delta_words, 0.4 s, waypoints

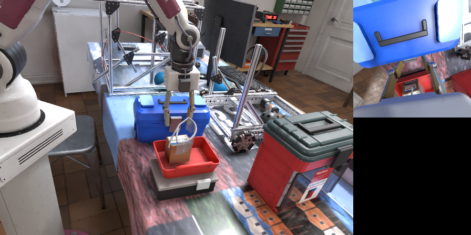R 54 418 682, 5 100 1, 98 -6 21, 62. Camera 534, 6 51 86, 99 -12 0

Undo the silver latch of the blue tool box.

R down 1 tipaway 0 close 30
